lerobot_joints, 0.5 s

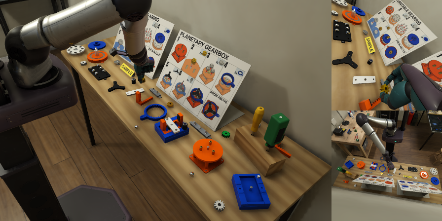R joints 44 65 50 118 48 -13 -117, 478 85 110, 0 0 -100, 71 71 0, 9, tips 15 30 124, 15 63 125, 6 45 62, -10 43 56, -22 42 51. Torso joints 855. Base. Camera -16 -799 762, 44 62 -64, 82 -58 0
{"j1.pos": 43.9, "j2.pos": 65.1, "j3.pos": 49.7, "j4.pos": 118.0, "j5.pos": 47.9, "j6.pos": -12.9, "j7.pos": -117.3, "grip.pos": 10, "thumb_x.pos": 15.2, "thumb_y.pos": 29.6, "thumb_z.pos": 123.6, "index_x.pos": 15.2, "index_y.pos": 63.0, "index_z.pos": 125.0, "middle_x.pos": 6.4, "middle_y.pos": 44.9, "middle_z.pos": 62.5, "ring_x.pos": -9.7, "ring_y.pos": 43.1, "ring_z.pos": 55.7, "little_x.pos": -21.9, "little_y.pos": 41.9, "little_z.pos": 50.5, "t1.pos": 855.3, "forward.pos": 0.0, "left.pos": 0.0, "turn_left.pos": 0.0}

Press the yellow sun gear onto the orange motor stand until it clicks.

{"j1.pos": 43.7, "j2.pos": 65.0, "j3.pos": 49.8, "j4.pos": 118.0, "j5.pos": 47.9, "j6.pos": -13.1, "j7.pos": -117.2, "grip.pos": 0, "thumb_x.pos": 14.2, "thumb_y.pos": 36.6, "thumb_z.pos": 121.6, "index_x.pos": 16.7, "index_y.pos": 56.4, "index_z.pos": 122.8, "middle_x.pos": 6.4, "middle_y.pos": 45.0, "middle_z.pos": 62.4, "ring_x.pos": -9.8, "ring_y.pos": 43.3, "ring_z.pos": 55.7, "little_x.pos": -21.5, "little_y.pos": 42.0, "little_z.pos": 50.5, "t1.pos": 855.3, "forward.pos": 0.3, "left.pos": -75.6, "turn_left.pos": 0.0}
